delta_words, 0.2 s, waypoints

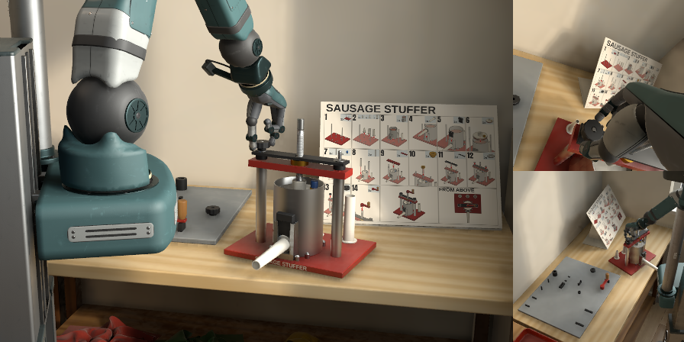R 16 310 1442, -12 99 12, 69 0 72, 24, tips 15 20 124, 15 74 125, 7 44 74. Base. Camera 1391, 0 25 97, 100 -1 0

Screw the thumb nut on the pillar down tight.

R left 1 away 1 tipnear 6 ccw 16 tipright 9t500499500i500500500m500500500 B500500500
